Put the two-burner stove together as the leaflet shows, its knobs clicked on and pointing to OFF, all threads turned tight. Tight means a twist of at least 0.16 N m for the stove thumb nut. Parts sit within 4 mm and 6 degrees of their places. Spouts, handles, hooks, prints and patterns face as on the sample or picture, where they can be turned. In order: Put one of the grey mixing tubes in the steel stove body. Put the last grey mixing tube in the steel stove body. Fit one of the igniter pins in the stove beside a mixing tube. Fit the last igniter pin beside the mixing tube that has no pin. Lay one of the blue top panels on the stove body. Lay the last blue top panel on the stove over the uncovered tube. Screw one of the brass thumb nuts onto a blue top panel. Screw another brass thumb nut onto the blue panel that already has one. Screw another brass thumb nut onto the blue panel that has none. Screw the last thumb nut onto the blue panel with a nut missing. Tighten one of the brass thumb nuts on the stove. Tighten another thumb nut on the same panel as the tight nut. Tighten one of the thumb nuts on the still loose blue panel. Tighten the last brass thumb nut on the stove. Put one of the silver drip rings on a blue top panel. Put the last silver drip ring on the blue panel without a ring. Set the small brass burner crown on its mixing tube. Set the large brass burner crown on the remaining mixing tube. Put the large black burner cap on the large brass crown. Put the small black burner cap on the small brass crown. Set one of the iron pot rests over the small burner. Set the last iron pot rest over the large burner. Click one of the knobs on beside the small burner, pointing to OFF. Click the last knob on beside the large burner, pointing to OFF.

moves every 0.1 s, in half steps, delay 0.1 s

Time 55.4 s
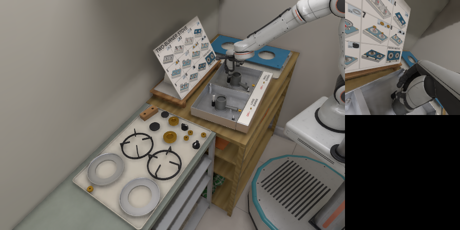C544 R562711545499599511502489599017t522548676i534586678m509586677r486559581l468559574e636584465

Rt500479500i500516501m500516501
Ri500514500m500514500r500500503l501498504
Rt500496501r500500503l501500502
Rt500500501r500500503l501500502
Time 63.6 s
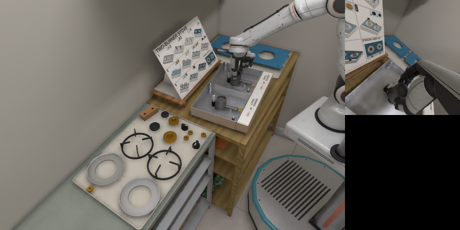C544 R570711541500600500542500591046t521533676i534600678m508600677r486561579l469559572e634585466

R504510498
R502504500
hold
hold
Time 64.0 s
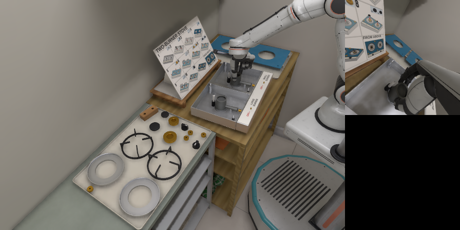C544 R571713541500600500541500591046t521533676i534600678m508600677r486561579l469559572e633586467

hold
Rt500509498i500496499m500496499
Rt500499500i500499500m500499500
Ri500501500m500501500
Rt500499500i500502500m500502500
Rt500499500i500503500m500503500
Rt500498500i500503500m500503500
Rt500494500i500506500m500505500r500497504l501498505
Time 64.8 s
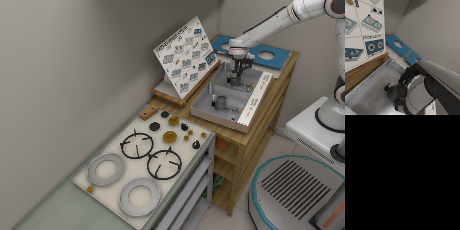C544 R571713541500600500541500591050t521530676i534601678m508602677r486561579l469559572e633586467

Rt500495500m500505500r500498504l500498505
Rr500497509l501498508
Rr500499506l501499506
Ri500501500l500500504
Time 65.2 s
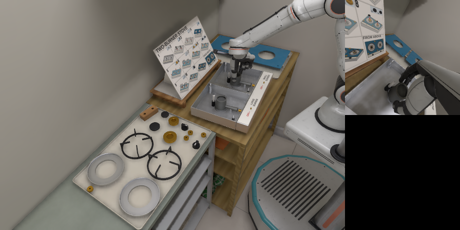C544 R571713541500600500541500591061t521525676i534607678m508608678r486559584l469557576e633586467

Rr500500503l500500502
R502490500r500500503l500500502
R502476500r500500503l501500502
R494458504r500500503l501500502
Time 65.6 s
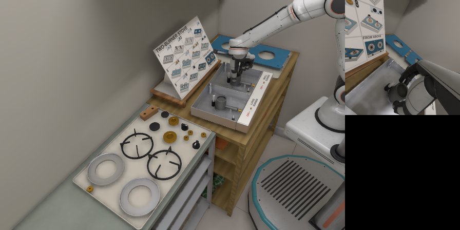C544 R571712541500600500541500591063t521525676i534608678m508608678r486558591l469556582e633586466

R479446515r500499502l501499501
R460452529
R446470538
R446486538
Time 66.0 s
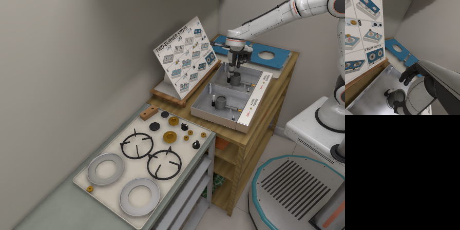C544 R566702544500600500541500591063t521525676i534608678m508608678r486557594l470555584e633586466

R460494529
R479496515
hold
hold
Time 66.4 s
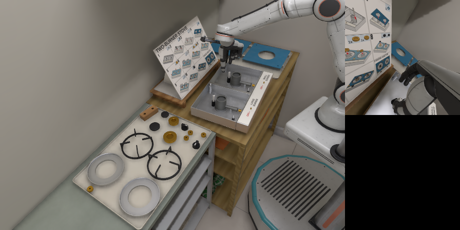C544 R556701551501600500542500591063t521525676i534608678m508608678r486557594l470555584e626590471

hold
hold
B501497500
B504487500
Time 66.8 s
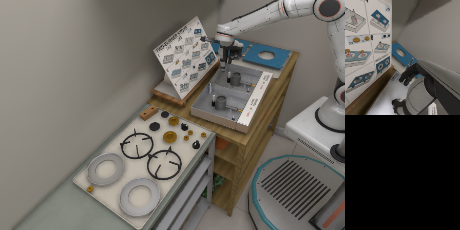C544 R556701551500600500541500591063t521525676i534608678m508608678r486557594l470555584e627590471

B509474500
B514461500
B517451500
B518445500
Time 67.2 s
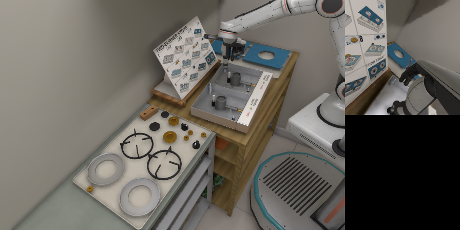C544 R561700557500600501541499591063t521525676i534608678m508608678r486557594l470555584e633590479

B519444500
B519446500
B517453500
B513462500
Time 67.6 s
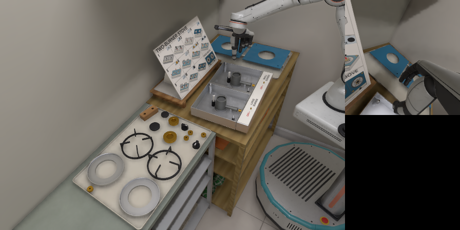C544 R577701581500600500541500591063t521525676i534608678m508608678r486557594l470555584e648590501

B509473500
B505485500
hold
hold
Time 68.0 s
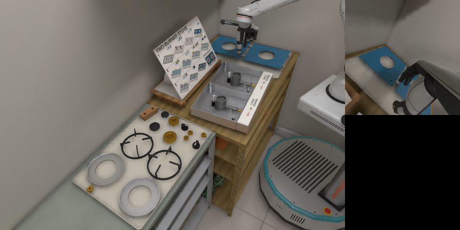C544 R585700592500600500541500591063t521525676i534608678m508608678r486557594l470555584e656589511

R500498498
hold
hold
hold
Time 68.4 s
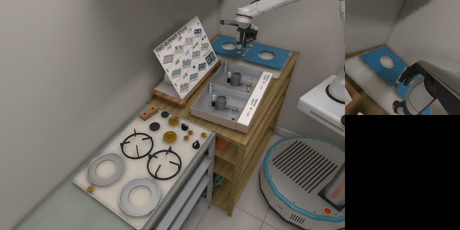C544 R585700591500600500541500591063t521525676i534608678m508608678r486557594l470555584e655590511

hold
hold
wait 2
R501492514500496500500t500494500i500506500m501506500
R496488530502492500500t500488500i500512500m501512500
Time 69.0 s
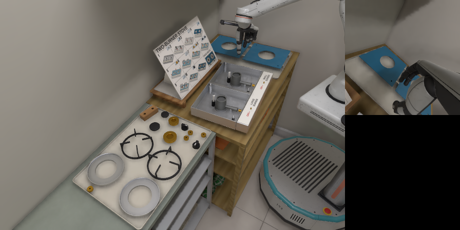C544 R585700592500600500541500591063t521524676i534609678m508609678r486557594l470555584e655590511

R492492555502486500500t500484500i500516500m500516500
R489502577502480500500t500483500i500516500m500516500
R485510599504474500500
R481516611506470500500
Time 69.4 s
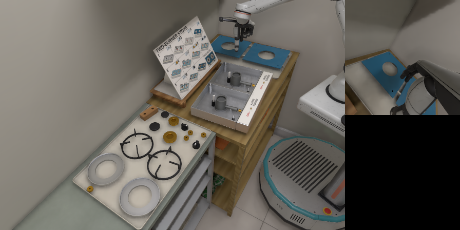C544 R582700606501600501529499596102t521505677i534628678m509628678r486557594l470555584e654592516

R480520616506470502500
R480520616506470502500
R482520615508468501500
R482520615508470503500
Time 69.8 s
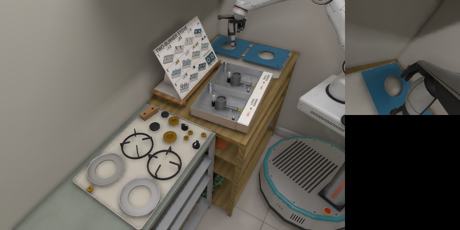C544 R577705631502600503506497600108t521502676i534630678m509630678r486557594l470555584e649600528

R482522615508470503500
R482524613508470503500
R485524601508474505500
R488524583506480506500
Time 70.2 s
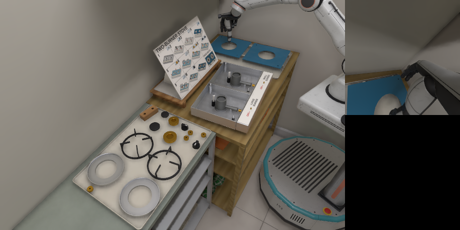C544 R573710653501600506486494599108t521502676i534630678m509630678r486557594l470555584e647614543

R492522557506486504500
R496518532506492504500
R499510514504496504500
hold
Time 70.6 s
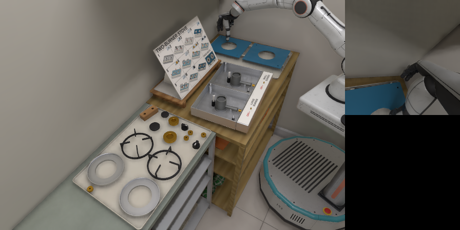C544 R571715667498600509474491596108t521502676i534630678m509630678r486557594l470555584e646625551

hold
hold
hold
hold
hold
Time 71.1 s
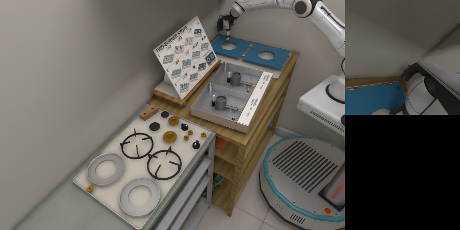C544 R570716667498600510474490596108t521502676i534630678m509630678r486557594l470555584e646625551

hold
R500506498
R500516498
R500522498
R502520500500502500500
R502518500
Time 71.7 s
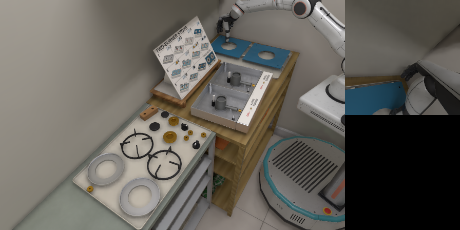C544 R570719667498600510474490596108t521502676i534630678m509630678r486557594l470555584e645626552

R502518498500500500500
R502516498
R502514498
R502508500
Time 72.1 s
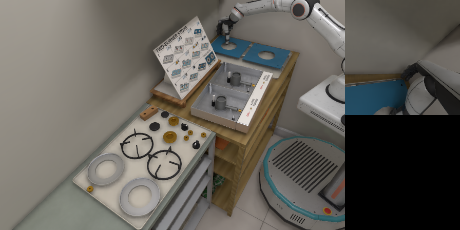C544 R570723667498600509474491596108t521502676i534630678m509630678r486557594l470555584e645628552

hold
hold
hold
Rt500506500i500494500m500495500
hold
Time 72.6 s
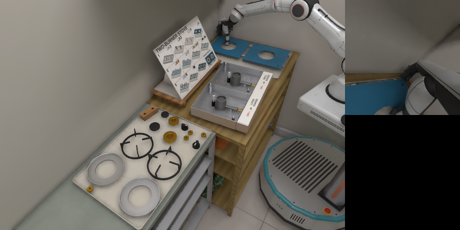C544 R570725667498600509474490596108t521502676i534630678m509630678r486557594l470555584e644629553

Rt500506500i500494500m500495500
Rt500501500i500494500m500495500
R502498498i500499500m500495500
Rt500508500i499496500m500497500
Rt501525499i499489500m500492499r500501497l500501497
Rt502540497i498481500m500484498r500500496l501500496
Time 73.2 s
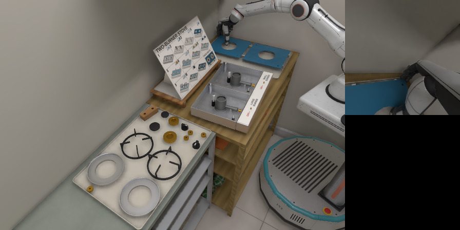C544 R570725667498600509474490596096t521507676i534624678m509623678r486557593l470555584e644629553

Rt503544495i498478499m500481497r500500496l501501496
Rt503544494i497475498m500478496r500500496l501501496
R502498500i497475498r500500496
Rr500501496l500501497
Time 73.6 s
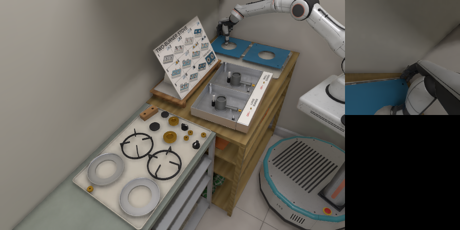C544 R570725667498600510474490596091t521511677i535623678m508623678r486557589l470556579e644629553

Rr499501496l500501497
hold
Rr499501496l500501497
hold
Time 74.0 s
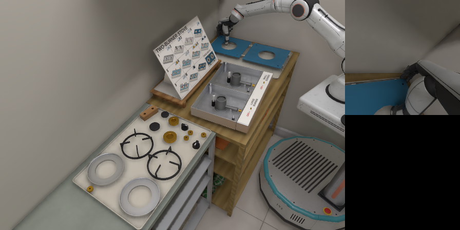C544 R570725667498600510474490596091t521511677i535623678m508622678r486558583l470558575e644629553

Rl500501497
Rr500502498
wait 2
R500494498
R500490498
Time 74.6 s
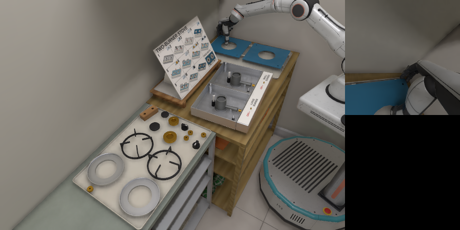C544 R570725667498600509474490596091t521511677i535623678m508622678r486560580l469559572e644629553

R502484498
R502480498
R502480498
R502482498
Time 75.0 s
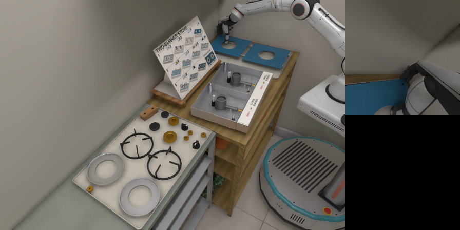C544 R570723667498599510474489596091t521511677i535623678m508622678r486560580l469559572e645628552

R502486498
R502490498496500500500
hold
hold
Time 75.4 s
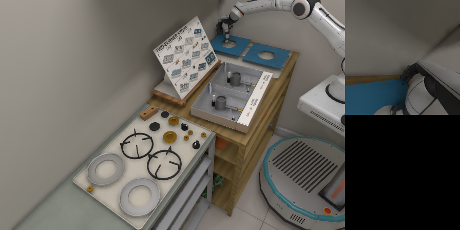C544 R570721667497599510474490596091t521511677i535623678m508622678r486560580l469559572e645627552

R504496498
hold
hold
R502496498496500498500
R504496496
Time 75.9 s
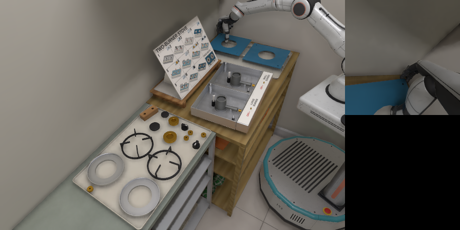C544 R570721667498600510474490596091t521511677i535623678m508622678r486560580l469559572e645627552

hold
hold
R502494498
hold
hold
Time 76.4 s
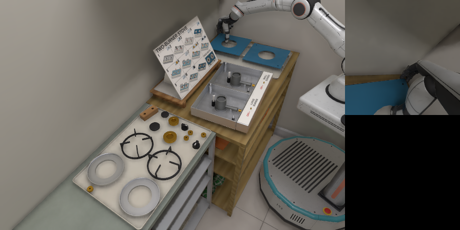C544 R570721667498600509474491596091t521511677i535623678m508622678r486560580l469559572e645627552

Rt502543494i496475498m502479497r500501499
hold
hold
R502480498
R504462496
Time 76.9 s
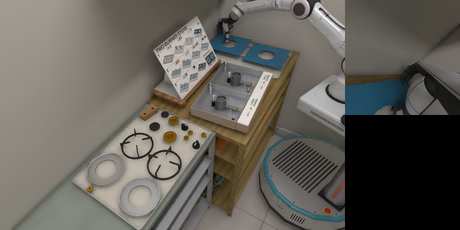C544 R570721667498600509474491596091t521511677i535623678m509622678r486561579l469559572e645627552

R505440490
R507432483
R508424471
R515426453
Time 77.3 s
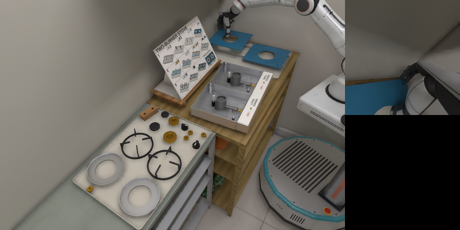C544 R571708665498600509474490596091t521511677i535623678m509623678r486561579l469559572e647621549

R520440437
R523454424498498498500
R524474416496498498500
R524486412
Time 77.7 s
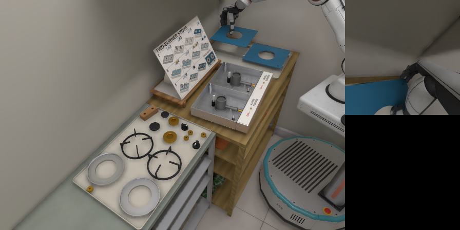C544 R574697653497599510474490596091t521511677i535623678m509622678r486561579l469559572e652606539

R524496410
R522500408496498498500
R516504409
R512504409
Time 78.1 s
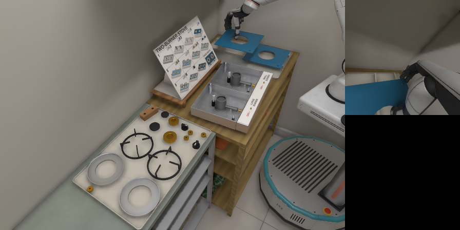C544 R579696631497599510472489595091t521511677i535623678m509622678r486561579l469559572e659594526

R504504408
R500504408494498498500
R494504408
R488504411
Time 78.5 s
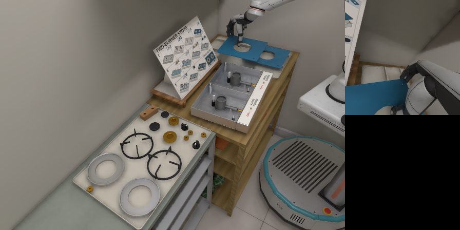C544 R579697611496599510471489595091t521511677i535623678m509623678r486561579l469559572e664587516

R480506411
R476506411t504543494i495475498
R472504414496498498500
R468504414
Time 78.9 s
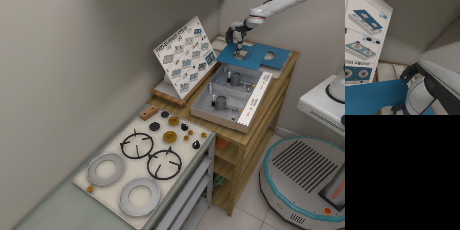C544 R574698592496599510471489595091t521511677i535623678m509623678r486561579l469559572e665585508

R466506414494498498500
R466510416494498498500
R471510426
R476512435
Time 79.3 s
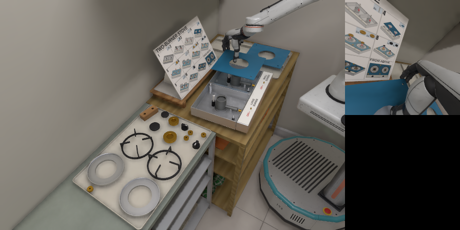C544 R567700576496599509470490595091t522510677i535623678m509622678r486561579l469559572e664584503

R483514455
R492516474
R499508490496498500500
hold
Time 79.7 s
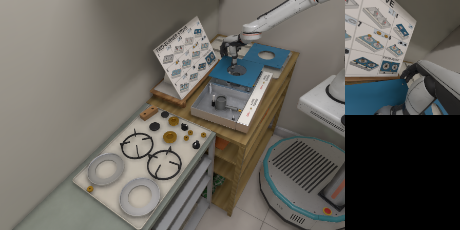C544 R563704565497600509470490595091t522510677i534623678m508622678r486561579l469559572e661585500

hold
hold
R502496498t501543494m502479497
hold
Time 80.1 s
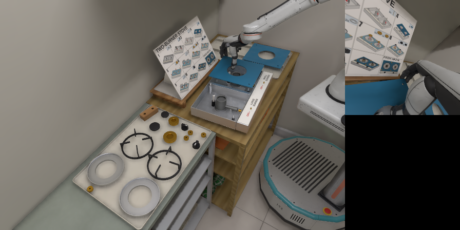C544 R563704565496600509469491595091t522510677i535623678m509622678r486561579l469559572e661585500

hold
hold
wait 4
R502496502
hold
